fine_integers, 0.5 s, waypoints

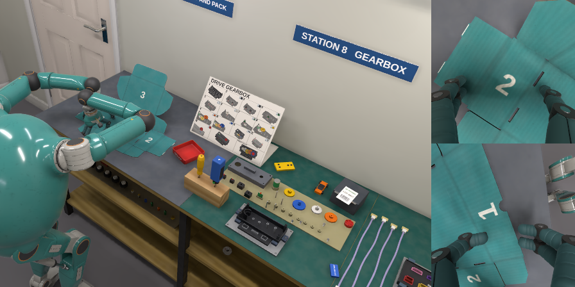R 423 -32 28, 13 -8 -99, -92 36 -15, 45, tips 0 -32 129, 12 30 130, -12 30 131. L 555 78 19, 21 13 -97, 47 -88 -2, 126, tips 0 72 146, 12 -71 147, -12 -72 147. Base. Camera -694 -1099 1273, 71 29 -64, 44 -89 9
42327,-3211,2834,-17356,25376,-2182,4459,0,-3161,12949,1152,2980,13014,-1152,3035,13067,55534,7787,1912,-29541,-7296,-3685,12589,0,7176,14559,1151,-7055,14688,-1151,-7192,14664,0,0,0

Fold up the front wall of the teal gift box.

42560,-3354,296,-17353,25371,-2178,4447,0,-3123,12962,1151,2989,13039,-1151,3071,13048,55370,7940,511,-29579,-7260,-3600,12463,0,7153,14554,1152,-7046,14695,-1151,-6707,14818,7,1,-1
